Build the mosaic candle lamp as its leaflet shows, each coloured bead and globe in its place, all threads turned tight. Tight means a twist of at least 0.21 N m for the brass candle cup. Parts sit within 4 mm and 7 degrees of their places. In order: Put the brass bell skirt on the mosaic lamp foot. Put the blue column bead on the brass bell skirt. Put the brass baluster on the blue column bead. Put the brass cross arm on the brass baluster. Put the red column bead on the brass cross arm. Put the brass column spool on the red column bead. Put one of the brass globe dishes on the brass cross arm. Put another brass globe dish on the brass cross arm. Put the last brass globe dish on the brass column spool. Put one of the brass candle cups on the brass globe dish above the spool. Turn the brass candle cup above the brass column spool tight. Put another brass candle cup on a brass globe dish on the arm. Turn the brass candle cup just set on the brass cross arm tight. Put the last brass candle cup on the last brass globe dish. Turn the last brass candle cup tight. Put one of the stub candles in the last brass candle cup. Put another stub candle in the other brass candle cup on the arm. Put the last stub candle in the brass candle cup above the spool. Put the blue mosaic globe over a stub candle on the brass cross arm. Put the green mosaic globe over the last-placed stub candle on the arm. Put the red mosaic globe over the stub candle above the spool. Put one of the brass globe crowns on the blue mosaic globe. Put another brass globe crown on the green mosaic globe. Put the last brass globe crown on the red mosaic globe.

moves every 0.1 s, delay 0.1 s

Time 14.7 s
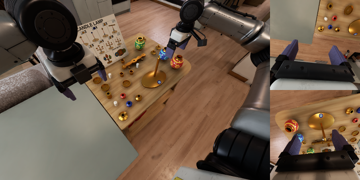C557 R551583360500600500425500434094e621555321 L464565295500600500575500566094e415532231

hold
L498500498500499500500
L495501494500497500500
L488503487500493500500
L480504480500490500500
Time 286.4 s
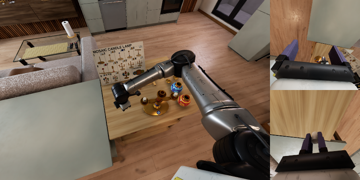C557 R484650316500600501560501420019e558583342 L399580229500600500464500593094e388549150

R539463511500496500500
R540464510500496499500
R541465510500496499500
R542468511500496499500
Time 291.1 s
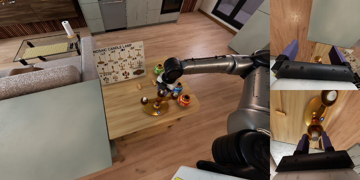C557 R541625331499600500574500432040e622570323 L399579229500600500464500593094e388549150

R500465500
R500472500
R500483500
R500493500
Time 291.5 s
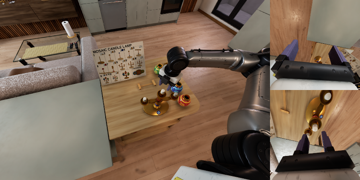C557 R541613331499600500574500432040e623568323 L399579229500600500464500593094e388549150

hold
hold
B499499500
B497493502
B493485506
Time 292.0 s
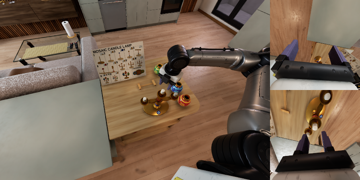C557 R541613331499600500574500433040e623568323 L399579229500600500464500593094e388549150

B489477509
B485469512
B482462514
B479455517
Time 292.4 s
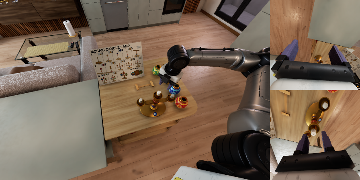C558 R541612328499600500572500431040e622568317 L397579229500600500466500594094e382548150

B475450519
B472446520
B469443521
B467441523
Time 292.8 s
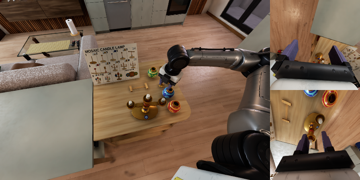C557 R541612332499600500573500432040e623568323 L398579231500600500465500594094e386548152

B465440524
B463439524
B463440524
B463443523
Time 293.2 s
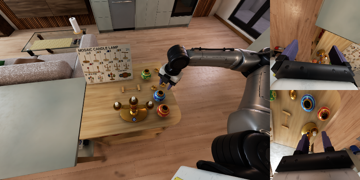C557 R550611332500600500573500432040e631566323 L407577230500600500465500594094e395547151

B463446522
B464449521
B466454520
B469459517
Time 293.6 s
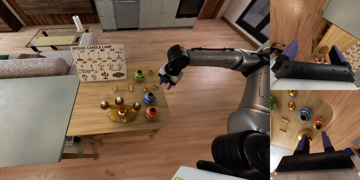C558 R545614332500600500574500433040e626570324 L404581229500600500464500593094e393550149

B473465515
B477472512
B482478510
B488484507
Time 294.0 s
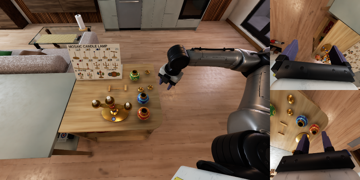C557 R545614329500600500575500433040e626569322 L404580225500600500463500593094e393549146

B493492504
hold
hold
hold
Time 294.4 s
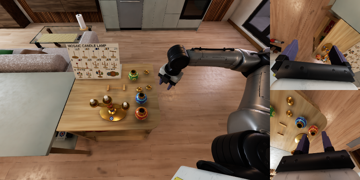C558 R539616329499600500573500432040e621572320 L396583229500600500466500594094e383552150

hold
hold
hold
hold
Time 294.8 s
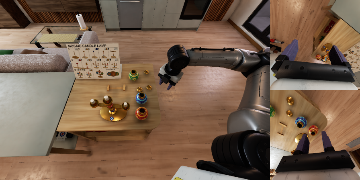C558 R539616329499600500573500432040e621572320 L396583229500600500466500594094e383552150

hold
hold
hold
R500500500500522500500
R500500500500544500500
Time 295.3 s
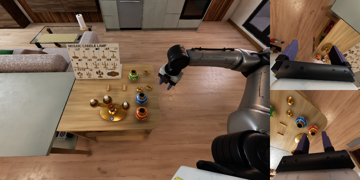C558 R539616329499600500573500432040e621572320 L396583229500600500466500594094e383552150

R500500500500553500500
R500500500500553500500
R500500500500553500500
R500500500500553500500
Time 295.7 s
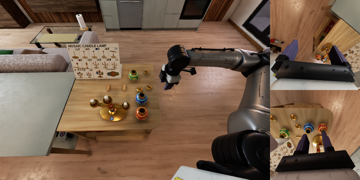C558 R539616329499600500511500401040e621572320 L396583229500600500466500594094e383552150

R500500500500553500500
R500500500499550499525
R498502501498533498500
R496506502498515497500
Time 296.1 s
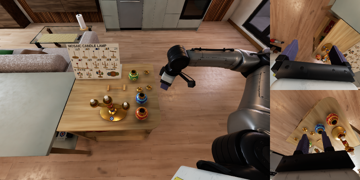C558 R539616329501600500434500425041e620572321 L396583229500600500466500594094e383552150

R492511503495509496500
R489515504493510494500e480500515
R486518506491511493500e476501517
R485519506491512493500e474502517
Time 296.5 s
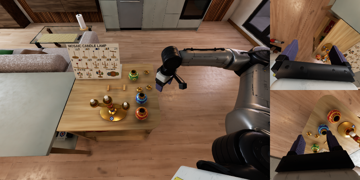C558 R536622331507599491422500437065e612573327 L396583229500600500466500594094e383552150

R485520505490512493500
R485519506489512493500
R485520506489512494500
R485519505489513494500
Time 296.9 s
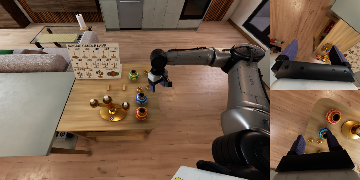C558 R529630334514595473412500452065e601575333 L396583229500600500466500594094e383552150

R485519505489513495500
R484519506489512496500
R484519506488512496500
R484519505488513497500
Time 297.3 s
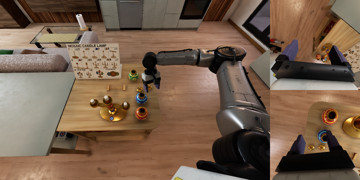C558 R522638336514588455405500469065e591580336 L396583229500600500466500594094e383552150

R483519505488513497500
R483519505488512498500
R484518506489512499500
R486516505490511499500
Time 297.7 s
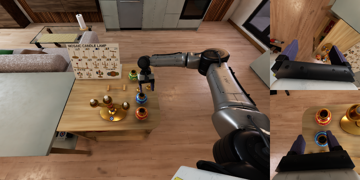C558 R515646338508577437401500488065e583586338 L396583229500600500466500594094e383552150

R489512504492508499500
R493508502495505500500
R497503501
hold
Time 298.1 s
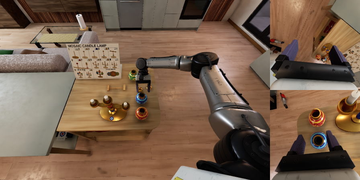C558 R511651340501570429400500498065e579590338 L396583229500600500466500594094e383552150

hold
hold
hold
R499508500
R499516501
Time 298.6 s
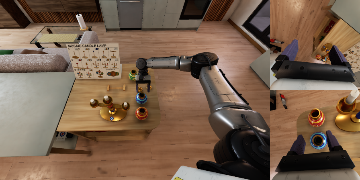C558 R511651340501571429400500498065e579590338 L396583229500600500466500594094e383552150

R499524500
R499528500
R499524500e492507499
R499517500
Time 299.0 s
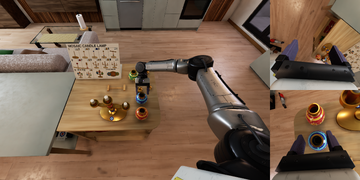C558 R511662340501571429400500498065e575595338 L396583229500600500466500594094e383552150

R500508501
hold
hold
R500500500500500500460
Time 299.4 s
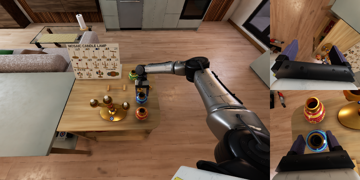C558 R511665340501571429400500498065e574596338 L396583229500600500466500594094e383552150

R500500500500500500460
R500500499500500500460
hold
R500500500500500500460
R500500501500500500460
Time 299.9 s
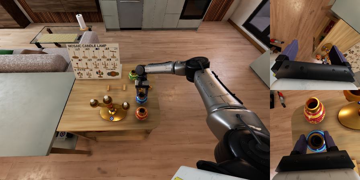C558 R511665340501571429400500498045e574596338 L396583229500600500466500594094e383552150

R500500500500500500460
R500500500500500500490
R500500500500500500490
R500500500500500500490
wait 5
R500492500
R499481500
